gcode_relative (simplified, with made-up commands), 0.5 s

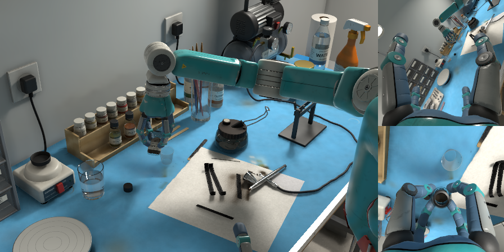R 479 -514 95, 6 15 -99, -50 86 10, 30, tips 0 -21 122, 22 0 122, 0 22 122, -22 0 122. L 401 82 293, 12 -99 -7, -99 -11 -10, 126, tips 0 73 123, 73 0 123, 0 -73 123, -73 0 123. Camera 506 482 787, -9 -83 -55, -100 10 2

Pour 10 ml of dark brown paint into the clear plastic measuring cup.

T1 G91 G1 X-11.5 Y4.1 Z-9.4 A3.3 B0.8 C-4.0 S14.6
